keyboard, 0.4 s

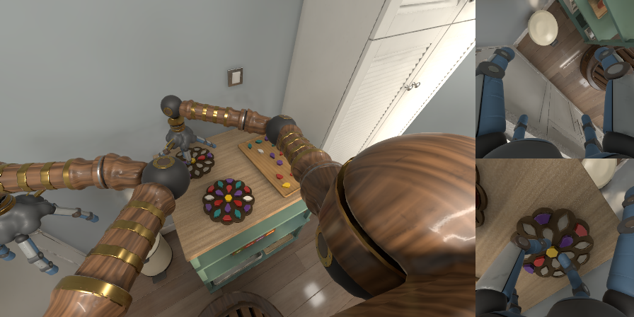R -248 648 622, 0 100 0, -47 0 88, 28, tips 0 -24 179, 146 0 157, 0 24 179, -147 0 157. L -579 590 225, 0 100 0, 85 0 53, 195, tips 0 110 179, 110 0 179, 0 -110 179, -110 0 179. Base. Head -32 46. Camera 709, 0 72 69, 100 0 0

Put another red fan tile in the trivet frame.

R> d92 r1 s14 q7 x1
